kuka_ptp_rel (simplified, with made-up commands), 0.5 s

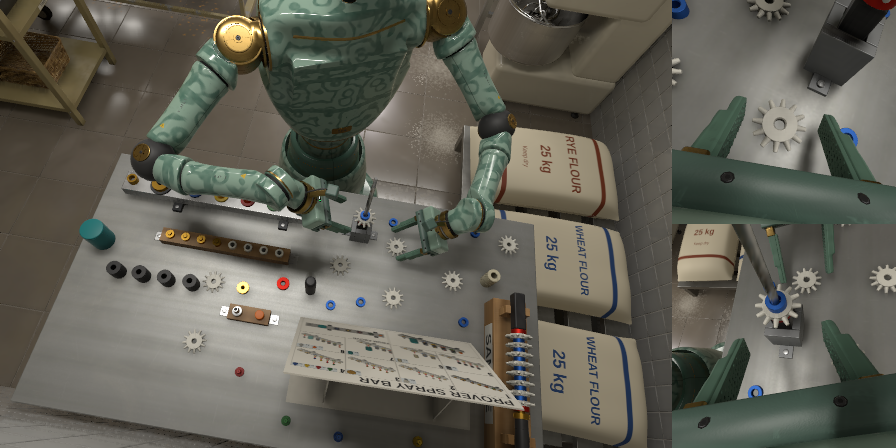R joints 71 52 -62 120 -108 70 -42, 459 -90 141, 10 70 -71, 99 -14 0, 70. L joints 61 29 -55 83 -113 88 -88, 525 53 32, -12 -70 -71, -98 18 -1, 70. Torso joints 256. Base. Camera 850 -274 1029, -38 17 -91, 27 96 6

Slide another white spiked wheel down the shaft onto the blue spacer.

R: PTP_REL {A1 -6.76, A2 15.02, A3 4.57, A4 -6.45, A5 14.64, A6 -0.90, A7 -21.15}
L: PTP_REL {A1 -0.59, A2 -0.52, A3 -0.57, A4 -1.88, A5 0.46, A6 -0.65, A7 -1.99}
